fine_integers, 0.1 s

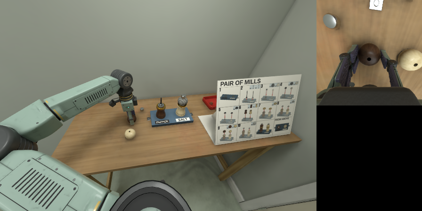R 668 73 883, 0 0 -100, -100 -9 0, 51. Base. Head -9 41. Camera 239 -13 1339, 74 -12 -66, -16 -99 0
66784,7349,88291,23177,-21201,13,5062,0,0,0,-1599,7213

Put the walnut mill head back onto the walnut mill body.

66752,7151,89691,22991,-21403,13,4008,-11,0,0,-1586,7204
